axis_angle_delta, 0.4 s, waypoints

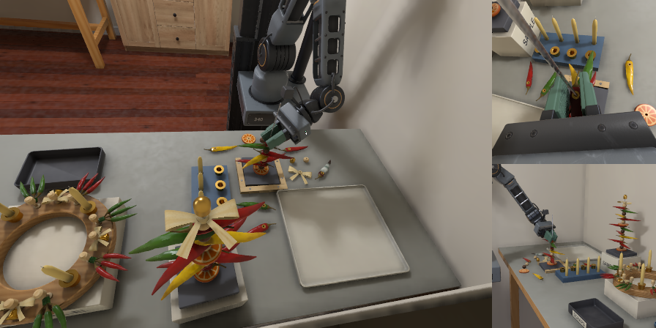R 445 -91 960, 32 -81 -50, -93 -36 -1, 18. Base. Camera 854 -262 1392, -59 18 -78, 13 98 13

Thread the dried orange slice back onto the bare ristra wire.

position: 0.0 0.0 0.0; rotation: -0.95 -0.07 0.31 0.1; gripper: 3.2
base: 0.0 0.0 0.0
